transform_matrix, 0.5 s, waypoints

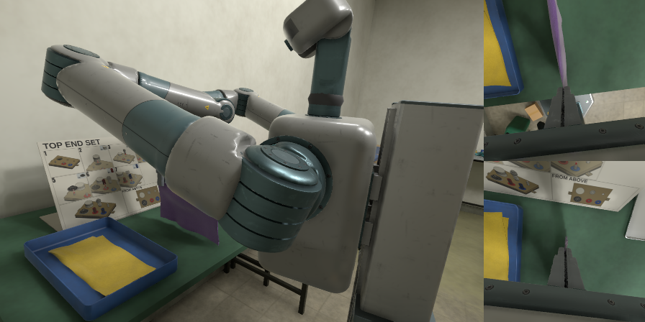R 573 -152 148, 0 0 -100, -19 -98 0, 2. L 349 -110 148, 1 0 -100, -18 -98 0, 2. Base. Camera -27 552 448, 39 -89 -23, -90 -42 8
right matrix: 0.982 -0.189 0.002 0.573 -0.189 -0.982 -0.001 -0.152 0.002 0.000 -1.000 0.148; gripper: 0.002
left matrix: 0.983 -0.184 0.006 0.349 -0.184 -0.983 0.001 -0.110 0.006 -0.002 -1.000 0.148; gripper: 0.002
base: 0.000 0.000 0.000

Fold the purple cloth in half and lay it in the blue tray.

right matrix: 0.985 -0.173 -0.003 0.622 -0.173 -0.985 -0.001 -0.050 -0.002 0.001 -1.000 0.183; gripper: 0.000
left matrix: 0.985 -0.175 -0.003 0.397 -0.175 -0.985 0.003 -0.010 -0.003 -0.003 -1.000 0.183; gripper: 0.000
